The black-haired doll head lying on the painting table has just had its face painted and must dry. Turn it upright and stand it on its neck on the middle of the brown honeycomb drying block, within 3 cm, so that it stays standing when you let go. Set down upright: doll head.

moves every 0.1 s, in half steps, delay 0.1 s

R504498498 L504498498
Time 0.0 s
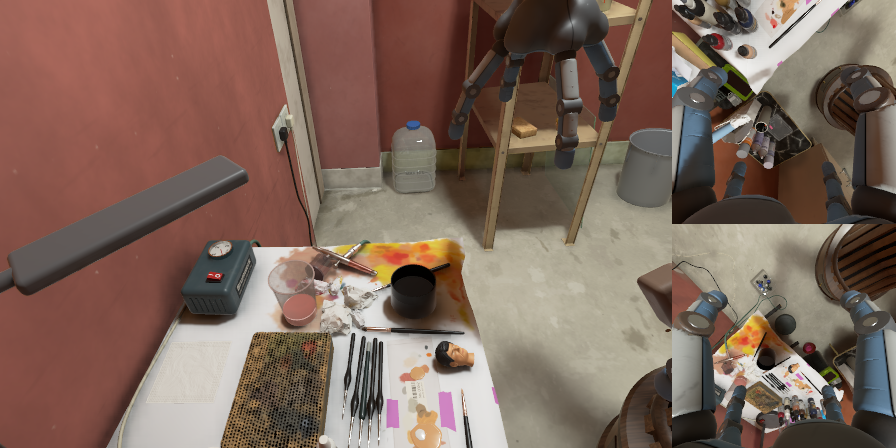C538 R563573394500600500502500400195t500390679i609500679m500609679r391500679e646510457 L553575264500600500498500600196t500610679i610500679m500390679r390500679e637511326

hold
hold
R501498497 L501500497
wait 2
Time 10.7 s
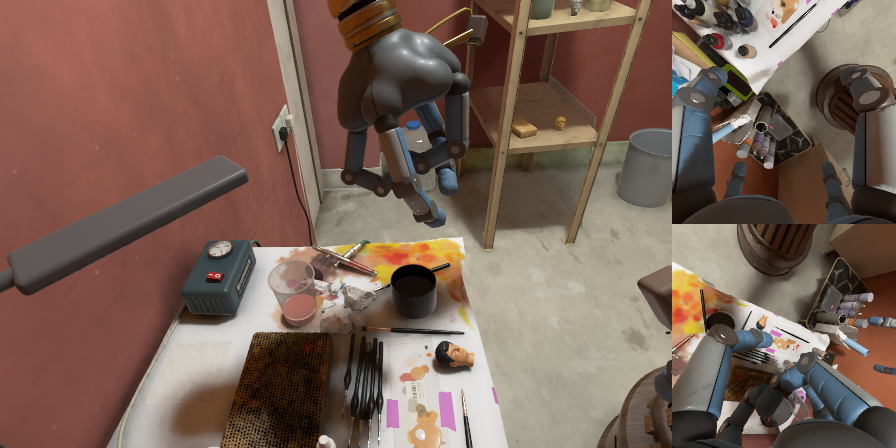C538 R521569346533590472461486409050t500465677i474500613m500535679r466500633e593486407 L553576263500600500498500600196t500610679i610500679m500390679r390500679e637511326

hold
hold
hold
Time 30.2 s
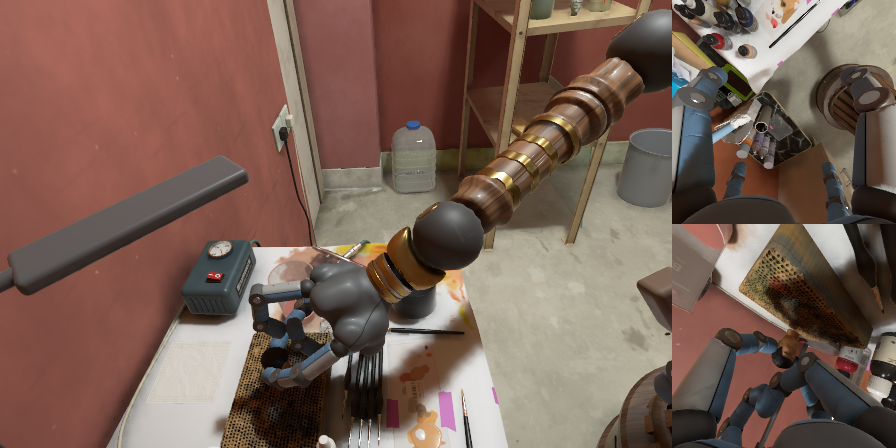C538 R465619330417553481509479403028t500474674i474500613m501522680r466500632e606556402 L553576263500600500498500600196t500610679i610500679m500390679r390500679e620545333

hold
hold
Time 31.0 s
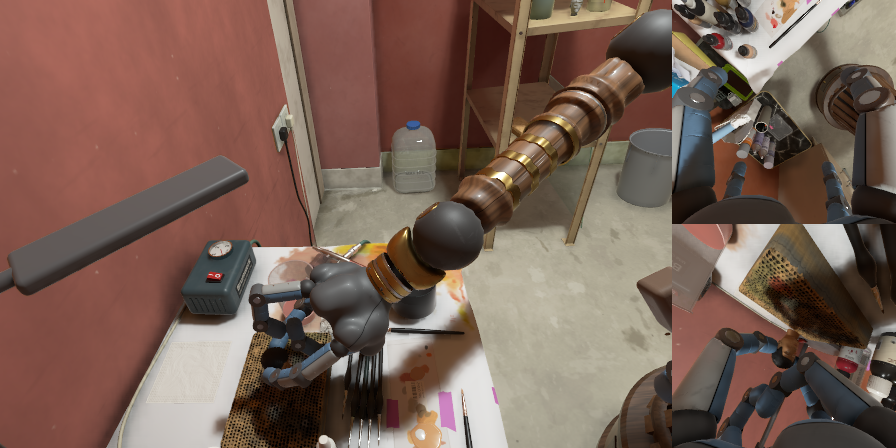C538 R465619330417553481509479403028t500474674i474500613m501522680r466500632e606556402 L553576263500600500498500600196t500610679i610500679m500390679r390500679e620545333

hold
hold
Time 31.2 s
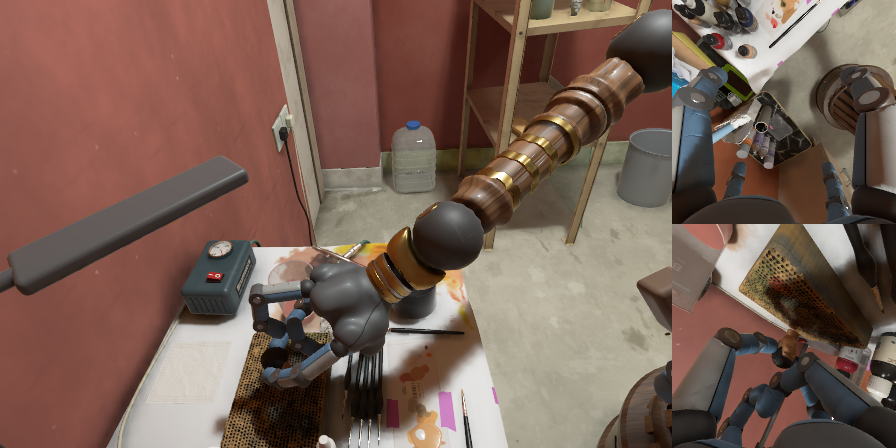C538 R465619330417553481509479403028t500474674i474500613m501522680r466500632e606556402 L553576263500600500498500600196t500610679i610500679m500390679r390500679e620545333

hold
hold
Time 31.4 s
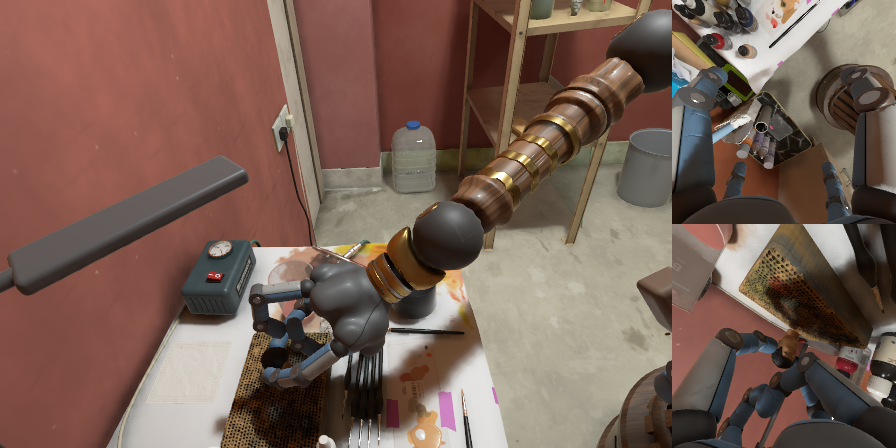C538 R465619330417553481509479403028t500474674i474500613m501522680r466500632e606556402 L553576263500600500498500600196t500610679i610500679m500390679r390500679e620545333

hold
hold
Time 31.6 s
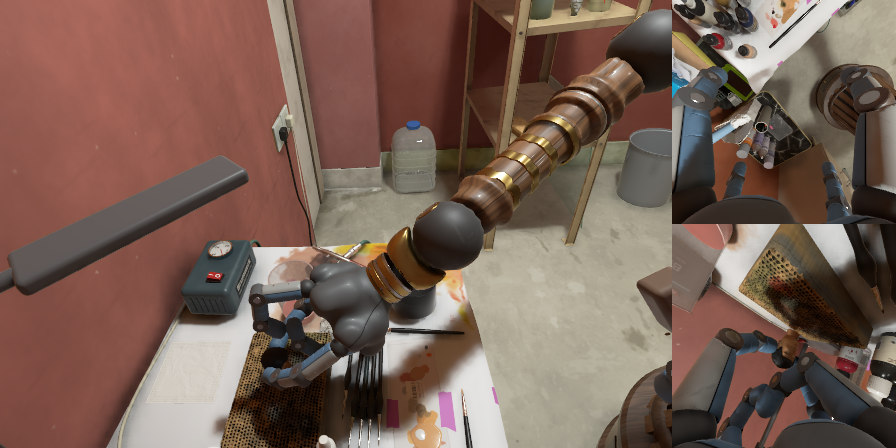C538 R465619330417553481509479403028t500474674i474500613m501522680r466500632e606556402 L553576263500600500498500600196t500610679i610500679m500390679r390500679e620545333

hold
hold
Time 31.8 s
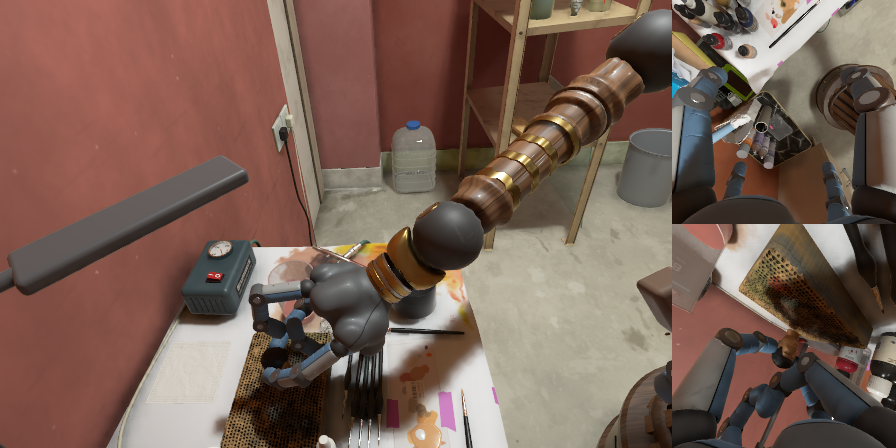C538 R465619330417553481509479403028t500474674i474500613m501522680r466500632e606556402 L553576263500600500498500600196t500610679i610500679m500390679r390500679e620545333

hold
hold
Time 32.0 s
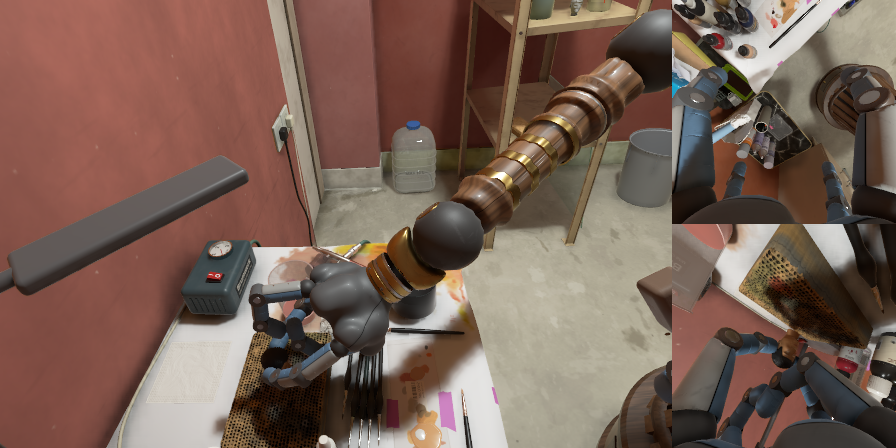C538 R465619330417553481509479403028t500474674i474500613m501522680r466500632e606556402 L553576263500600500498500600196t500610679i610500679m500390679r390500679e620545333

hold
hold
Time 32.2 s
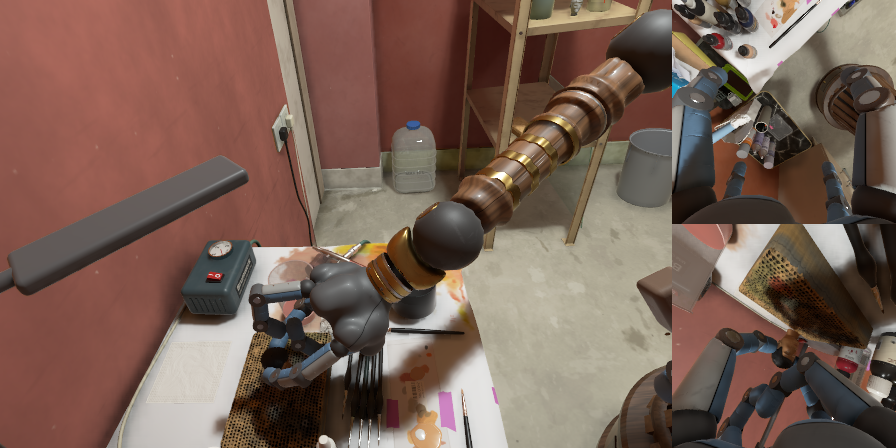C538 R465619330417553481509479403028t500474674i474500613m501522680r466500632e606556402 L553576263500600500498500600196t500610679i610500679m500390679r390500679e620545333

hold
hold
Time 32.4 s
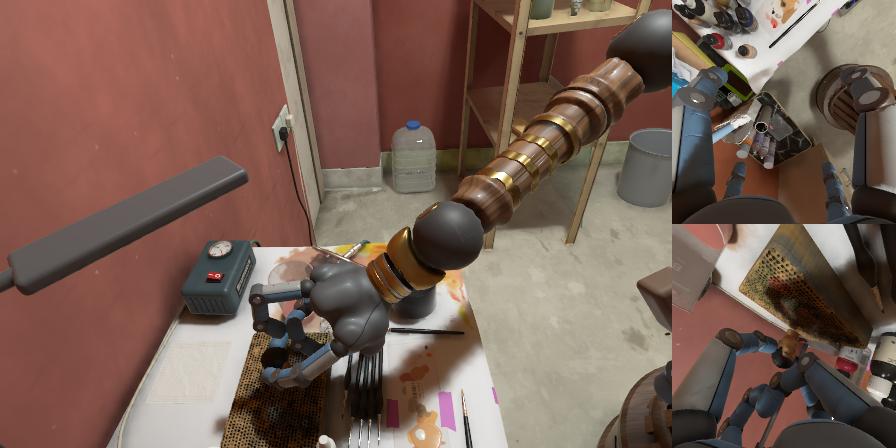C538 R465619330417553481509479403028t500474674i474500613m501522680r466500632e606556402 L553576263500600500498500600196t500610679i610500679m500390679r390500679e620545333

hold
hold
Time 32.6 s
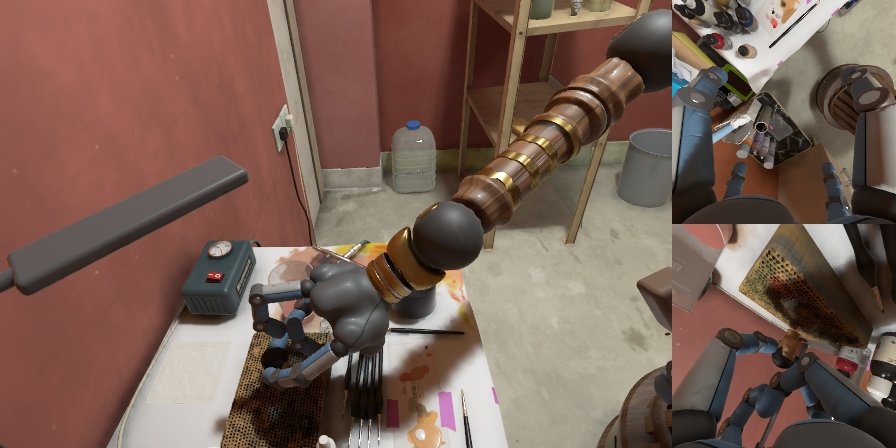C538 R465619330417553481509479403028t500474674i474500613m501522680r466500632e606556402 L553576263500600500498500600196t500610679i610500679m500390679r390500679e620545333

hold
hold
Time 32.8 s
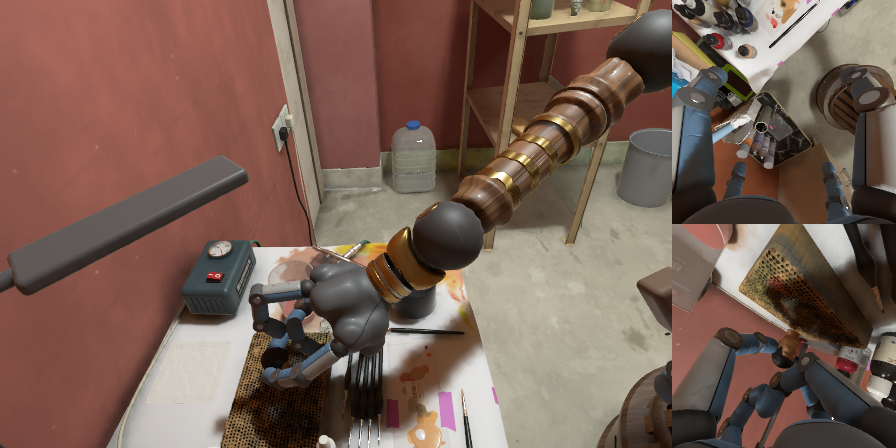C538 R465619330417553481509479403028t500474674i474500613m501522680r466500632e606556402 L553576263500600500498500600196t500610679i610500679m500390679r390500679e620545333

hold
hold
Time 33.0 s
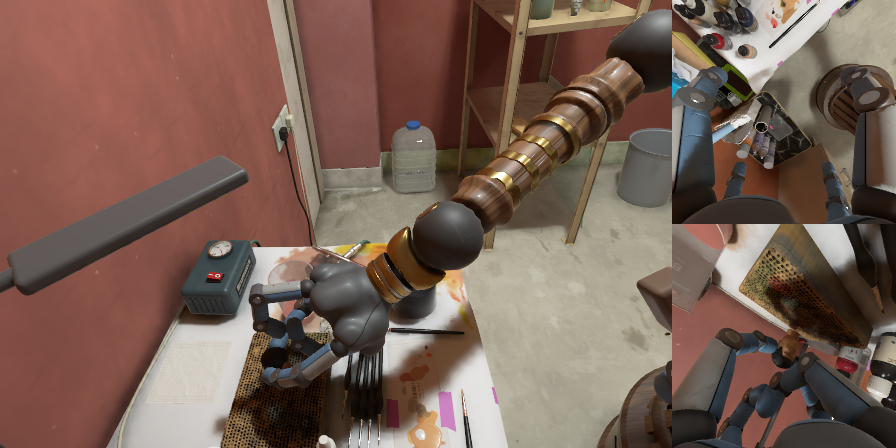C538 R465619330417553481509479403028t500474674i474500613m501522680r466500632e606556402 L553576263500600500498500600196t500610679i610500679m500390679r390500679e620545333

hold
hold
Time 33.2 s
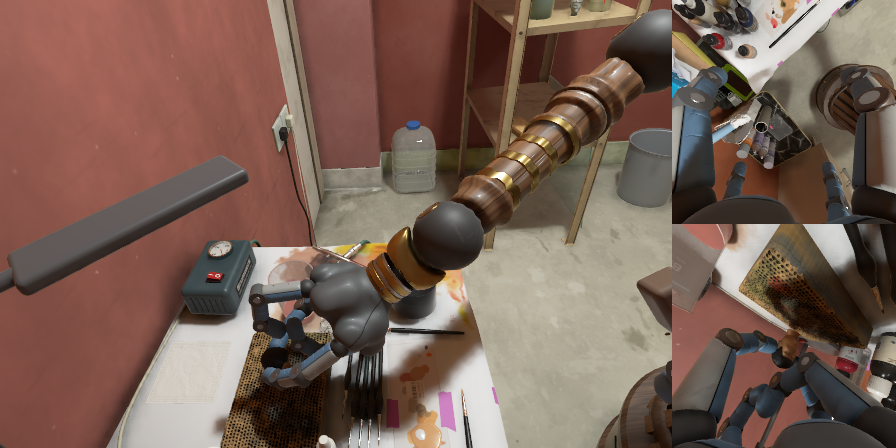C538 R465619330417553481509479403028t500474674i474500613m501522680r466500632e606556402 L553576263500600500498500600196t500610679i610500679m500390679r390500679e620545333

R503504501501500502500
R503514501
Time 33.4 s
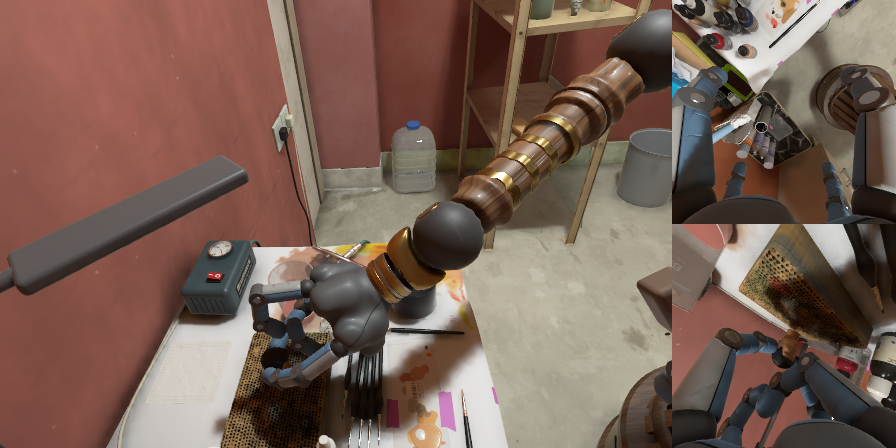C538 R464620330417553481509480403028t500474674i474500613m501522680r466500632e606556402 L553576263500600500498500600196t500610679i610500679m500390679r390500679e620545333

R502518499499500503500
R502518499
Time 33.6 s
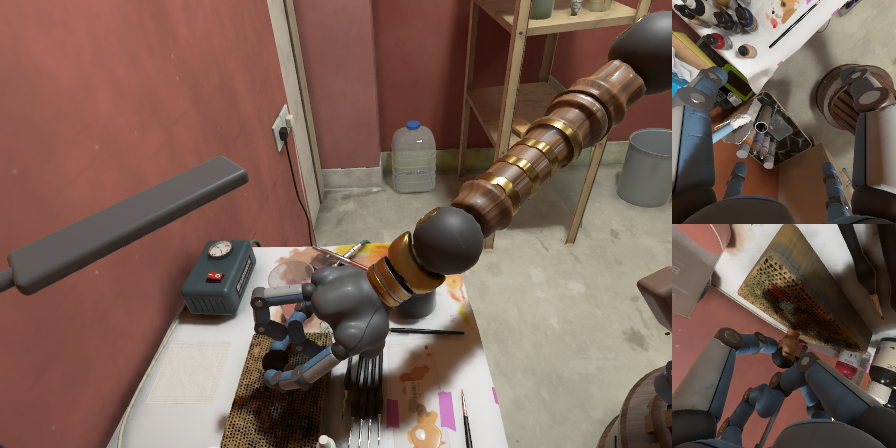C538 R464622330417552481509480403028t500474674i474500613m501522680r466500632e606556401 L553576263500600500498500600196t500610679i610500679m500390679r390500679e620545333

R503516501
R503512501
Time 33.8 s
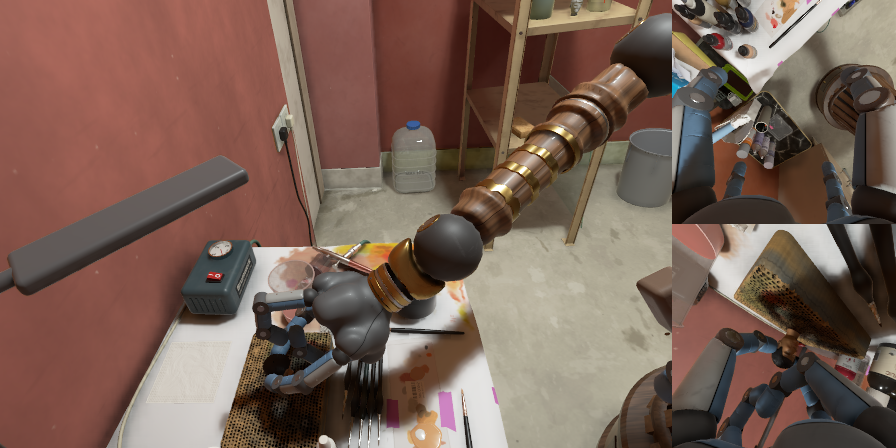C538 R464624330417552481509479403028t500474674i474500613m501522680r466500632e607557400 L553576263500600500498500600196t500610679i610500679m500390679r390500679e620545333

R503506501
R502502499
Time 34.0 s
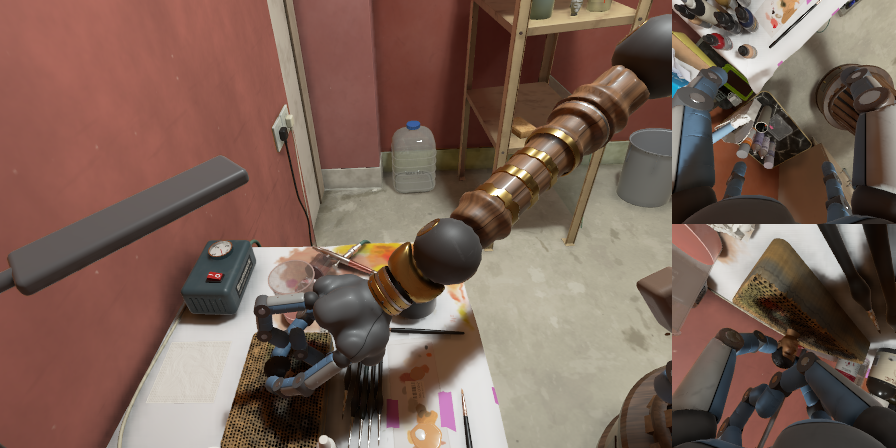C538 R464625331416552481509479403028t500474674i474500613m500522680r466500632e607557399 L553576263500600500498500600196t500610679i610500679m500390679r390500679e620545333

hold
hold
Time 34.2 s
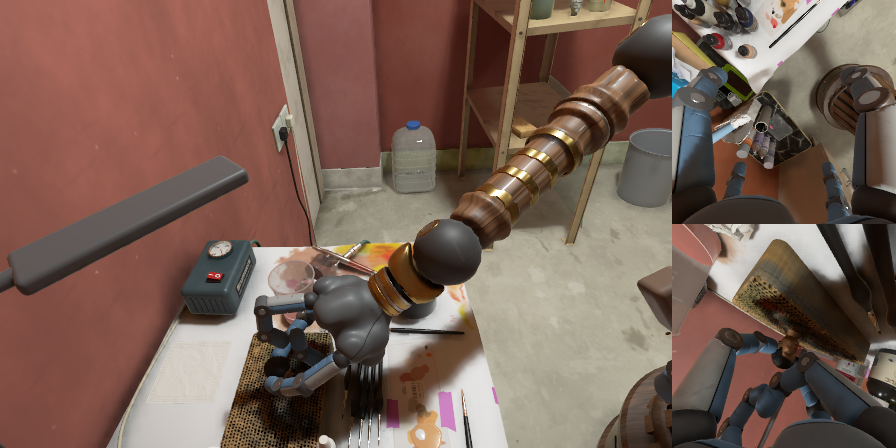C538 R464625331416552481510479403028t500474674i474500613m500522680r466500632e607557399 L553576263500600500498500600196t500610679i610500679m500390679r390500679e620545333

hold
hold
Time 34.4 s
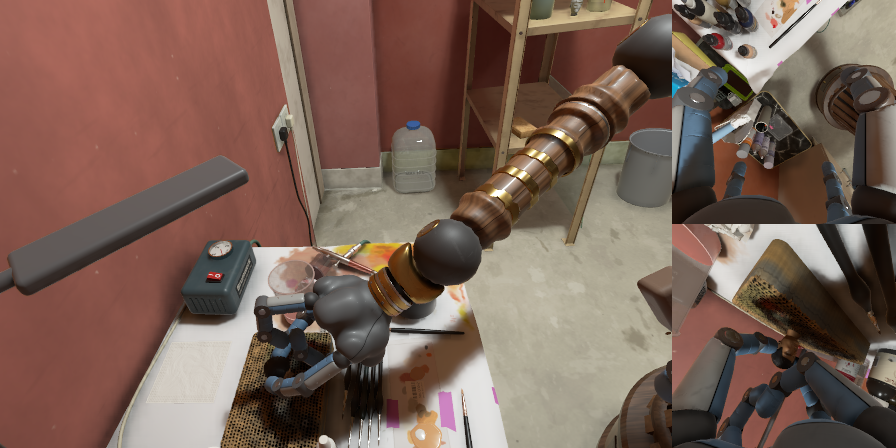C538 R464625331416552481509479403028t500474674i474500613m500522680r466500632e607557399 L553576263500600500498500600196t500610679i610500679m500390679r390500679e620545333

hold
hold
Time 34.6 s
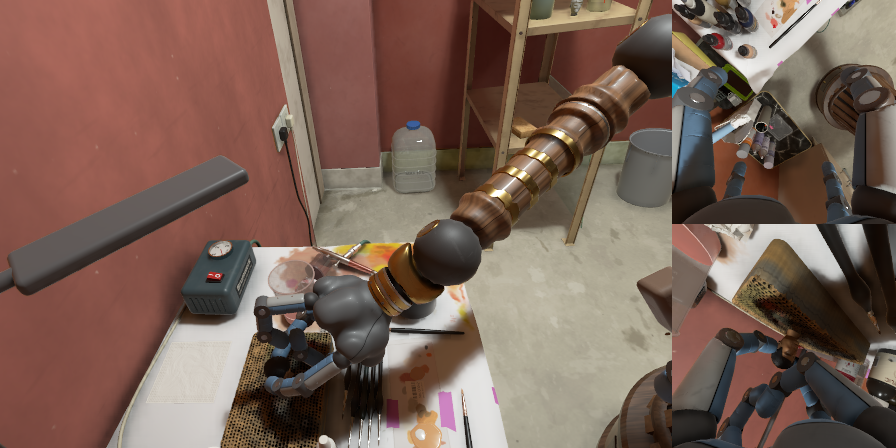C538 R464625331416552481509479403028t500474674i474500613m500522680r466500632e607557399 L553576263500600500498500600196t500610679i610500679m500390679r390500679e620545333

Rt500488500m500508500
Rt500487500
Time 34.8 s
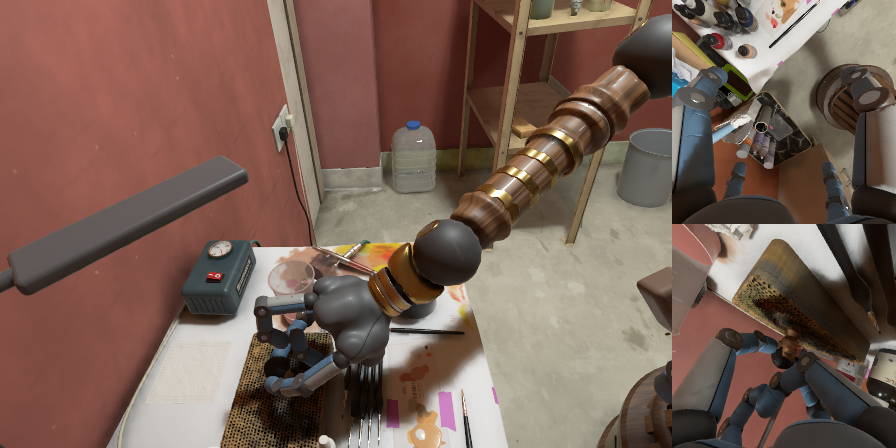C538 R464625330416552481509479403028t500474674i474500613m500522680r466500632e606557399 L553576263500600500498500600196t500610679i610500679m500390679r390500679e620545333

Rt500487500m501508500
Rt500491499m501508499
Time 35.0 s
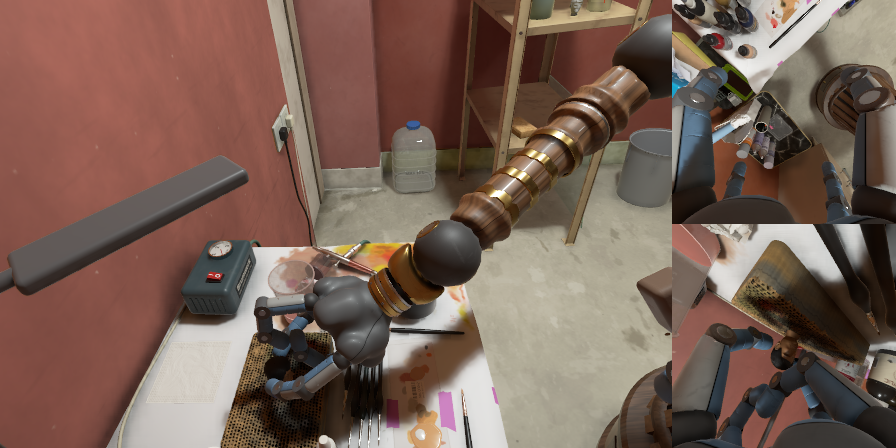C538 R464626330417552481509479403047t500462674i474500613m500528680r466500632e606557398 L553576263500600500498500600196t500610679i610500679m500390679r390500679e620545333

Rt500498500m500505499
R504498500t500501501m500503499
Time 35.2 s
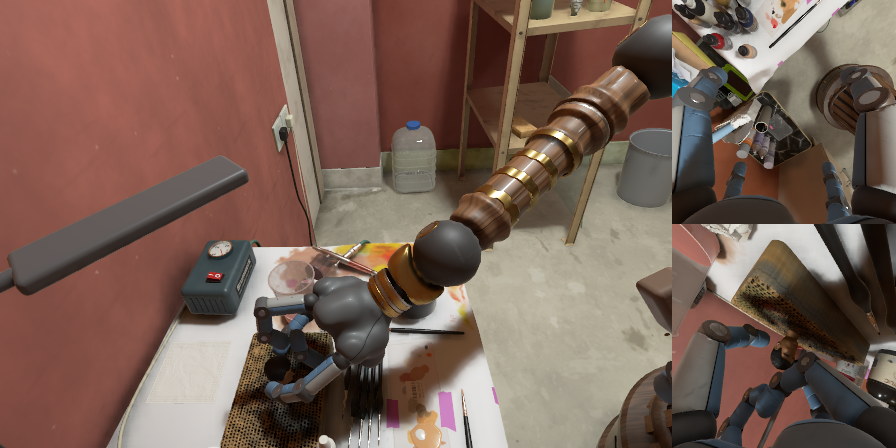C538 R464626330417552481509479403053t500459673i474500613m500532679r466500632e606557398 L553576263500600500498500600196t500610679i610500679m500390679r390500679e620545333

Rt500502502
Rt500500502
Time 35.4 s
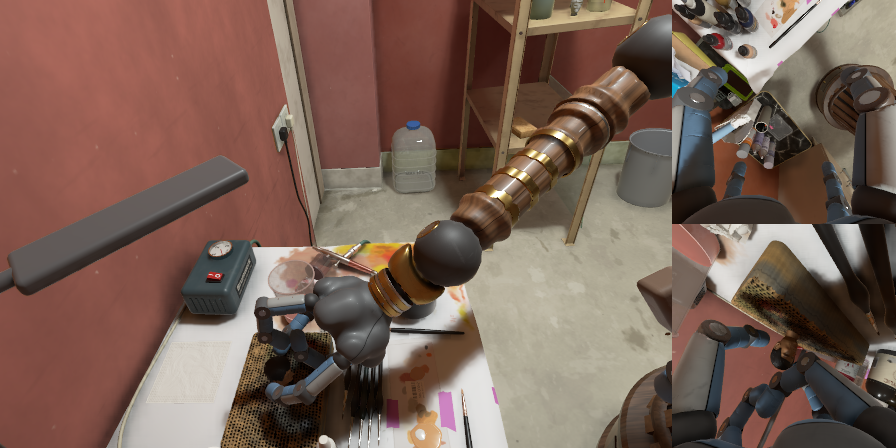C538 R464626330417552481509479403053t500460674i474500613m500533679r466500632e607557398 L553576263500600500498500600196t500610679i610500679m500390679r390500679e620545333

Rt500498503
hold
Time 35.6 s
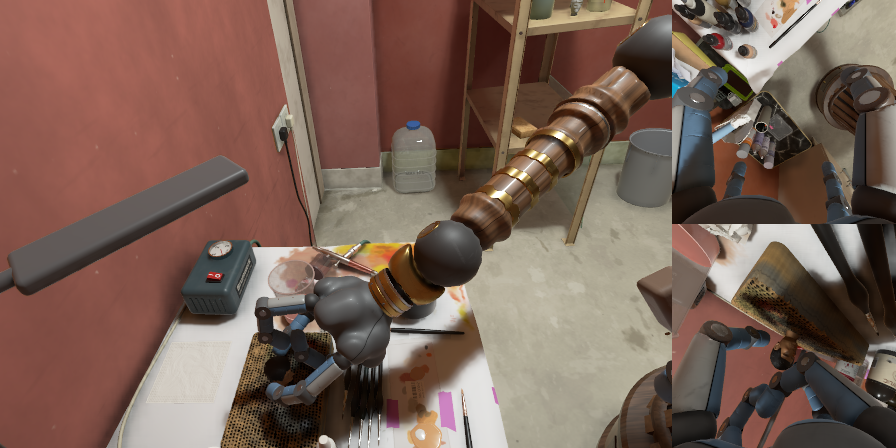C538 R464626330417552481509479403054t500459676i474500613m500533679r466500632e607557398 L553576263500600500498500600196t500610679i610500679m500390679r390500679e620545333

Rt500498502
hold
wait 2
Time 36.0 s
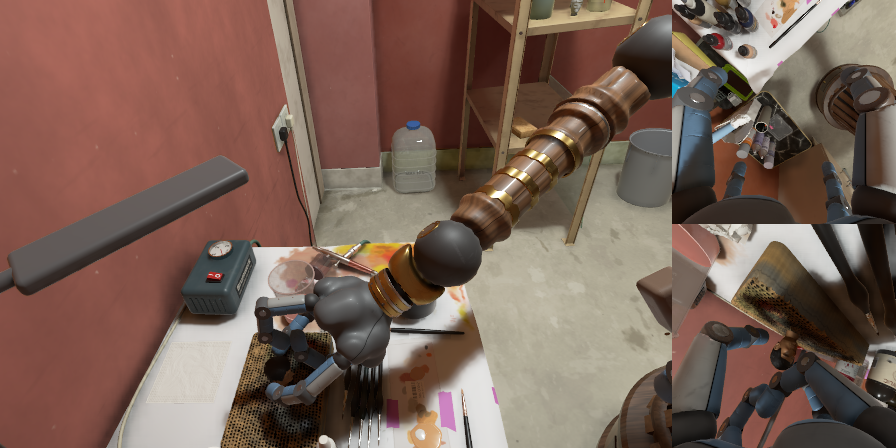C538 R464626330417552481509479403056t500457678i474500613m500533679r466500632e607557398 L553576263500600500498500600196t500610679i610500679m500390679r390500679e620545333

hold
hold
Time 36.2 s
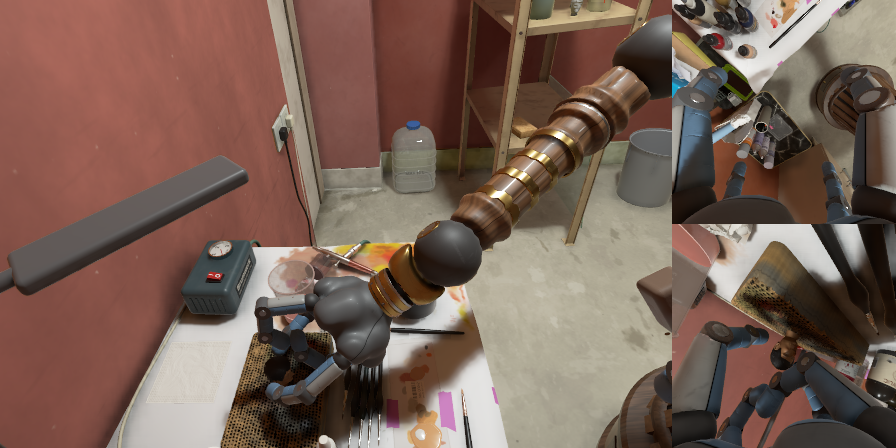C538 R464626330417552481509479403056t500457678i474500613m500533679r466500632e607557398 L553576263500600500498500600196t500610679i610500679m500390679r390500679e620545333

hold
R513488503
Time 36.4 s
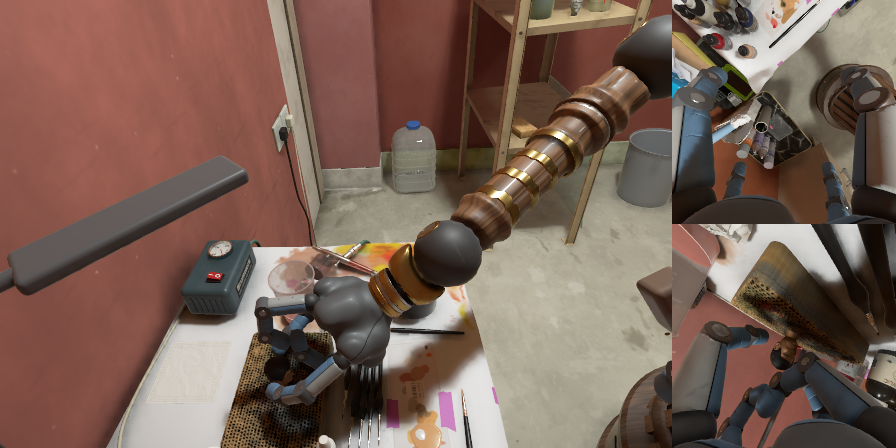C538 R464626330417552481509479403056t500457678i474500613m500533679r466500632e607557398 L553576263500600500498500600196t500610679i610500679m500390679r390500679e620545333

R523476506
R540460509e520516544
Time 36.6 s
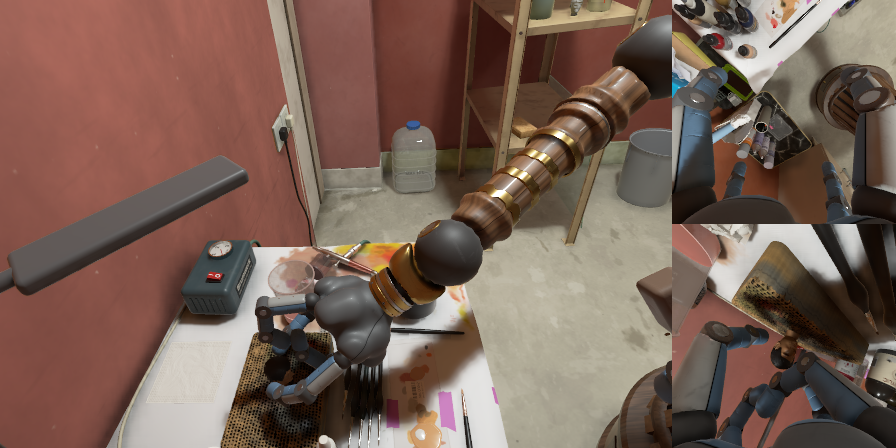C538 R465625331417552481509479403056t500457678i474500613m500533679r466500632e607557400 L553576263500600500498500600196t500610679i610500679m500390679r390500679e620545333

R553448512
R560444512
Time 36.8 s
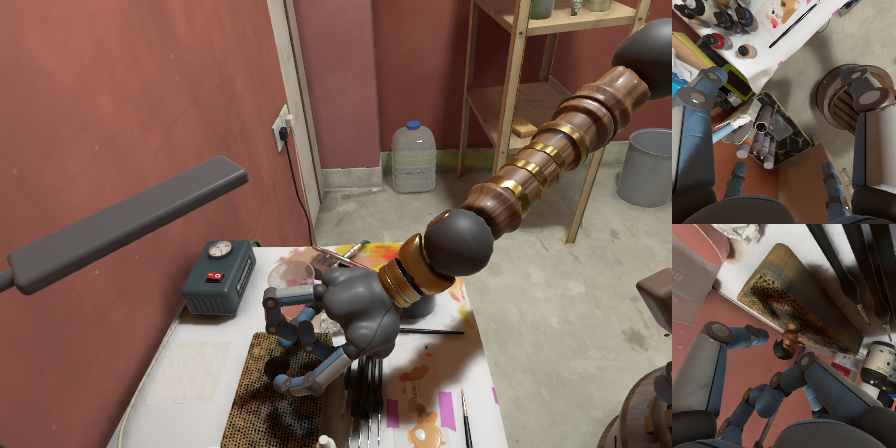C538 R471620332417552481509479403056t500457678i474500613m500533679r466500632e613561408 L553576263500600500498500600196t500610679i610500679m500390679r390500679e620545333

R560444512
R558444513
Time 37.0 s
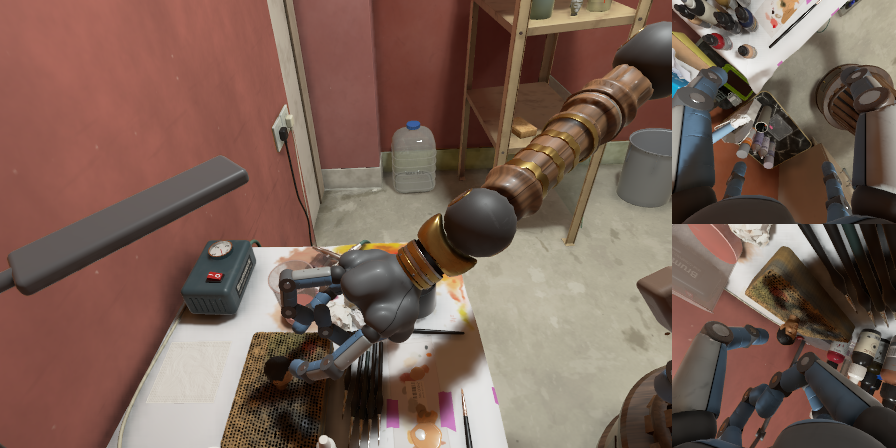C538 R475615333417552481509479403056t500457678i474500613m500533679r466500632e615563411 L553576263500600500498500600196t500610679i610500679m500390679r390500679e620545333

R557446512
R547456508
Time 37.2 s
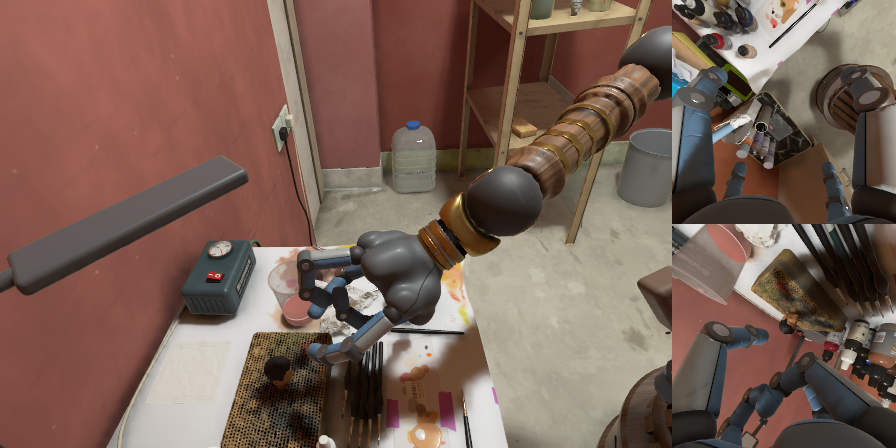C538 R483607335416552481509479403056t500457678i474500613m500533679r466500632e623568417 L553576263500600500498500600196t500610679i610500679m500390679r390500679e620545333

R534470505
R518484504
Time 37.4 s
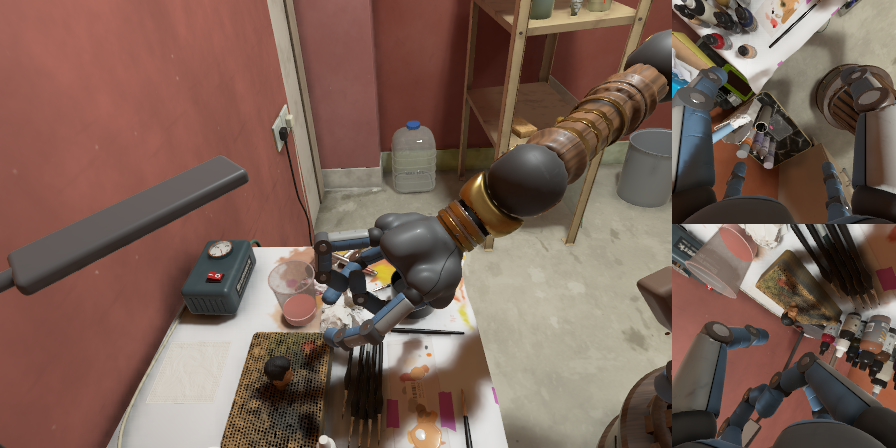C538 R487604336417552481509479403056t500457678i474500613m500533679r466500632e625568418 L553576263500600500498500600196t500610679i610500679m500390679r390500679e620545333

R507494501
hold
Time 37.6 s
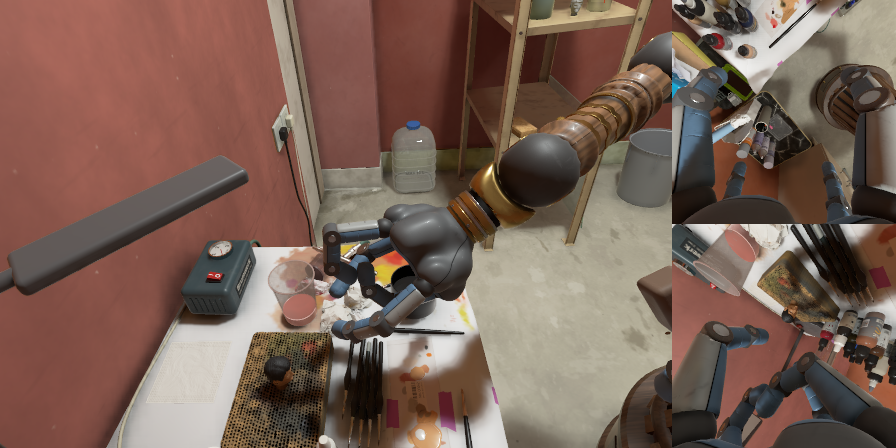C538 R489602337417552481509479403056t500457678i474500613m500533679r466500632e626569419 L553576263500600500498500600196t500610679i610500679m500390679r390500679e620545333

hold
hold
hold
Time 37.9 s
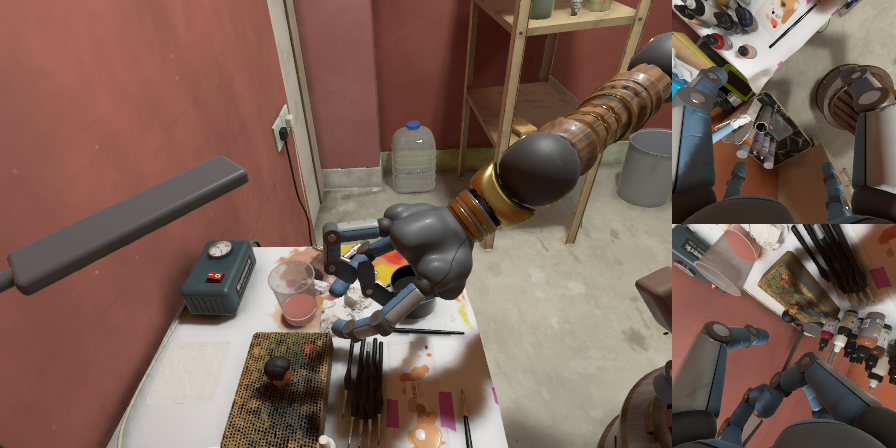C538 R489602336417552481509479403056t500457678i474500613m500533679r466500632e626569419 L553576263500600500498500600196t500610679i610500679m500390679r390500679e620545333

hold
hold
hold
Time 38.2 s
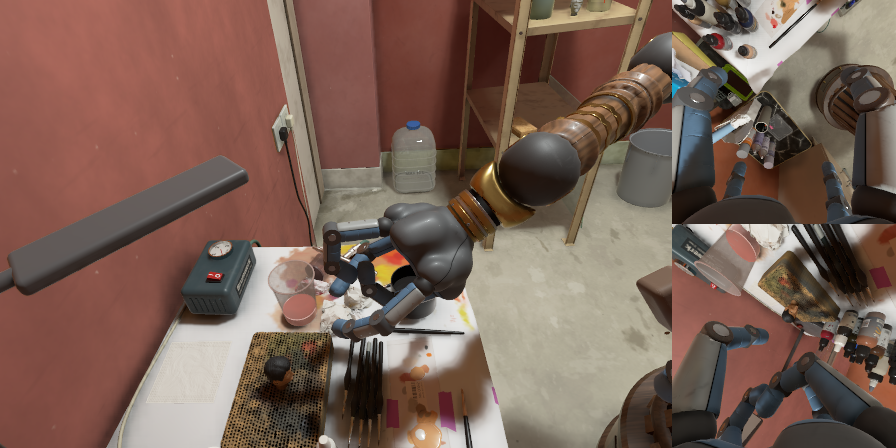C538 R489602336417552481509479403056t500457678i474500613m500533679r466500632e626569419 L553576263500600500498500600196t500610679i610500679m500390679r390500679e620545333

hold
hold
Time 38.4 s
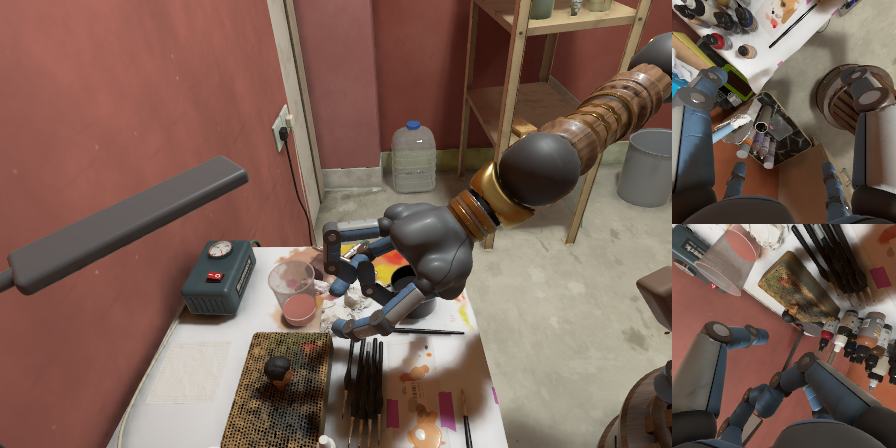C538 R489602336417552481509479403056t500457678i474500613m500533679r466500632e626569419 L553576263500600500498500600196t500610679i610500679m500390679r390500679e620545333

hold
hold
